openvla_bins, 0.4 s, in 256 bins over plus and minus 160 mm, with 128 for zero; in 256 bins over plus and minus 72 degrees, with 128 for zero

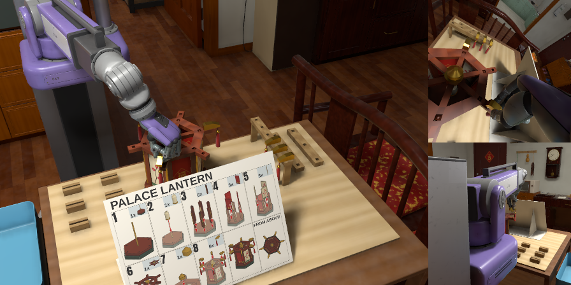R -134 30 1162, -21 77 61, 97 24 4, 9, tips 15 35 124, 23 59 122, 4 59 121, -9 31 78, -18 32 70. Base. Camera 1803, -1 -77 -64

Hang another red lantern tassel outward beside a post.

129 129 131 126 131 127 0 128 128 128 128 128 128 128 128 128 128 128 128 128 128 128 128 128 128
